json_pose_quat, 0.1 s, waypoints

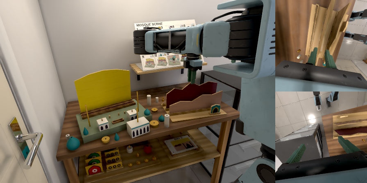R 341 -132 279, 0 0 -100, 0 100 0, 110. L 403 128 177, -1 0 -100, -99 10 1, 26. Base. Camera -337 633 513, 88 -23 -41, -28 -96 -5
{"right": {"position": [0.341, -0.132, 0.279], "rotation": [0.000, 0.000, -1.000, 0.000], "gripper": 0.110}, "left": {"position": [0.403, 0.128, 0.177], "rotation": [0.005, 0.670, -0.742, -0.004], "gripper": 0.026}, "base": [0.000, 0.000, 0.000]}

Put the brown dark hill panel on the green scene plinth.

{"right": {"position": [0.341, -0.132, 0.278]}, "left": {"position": [0.403, 0.129, 0.169], "rotation": [0.000, 0.673, -0.740, 0.000]}}
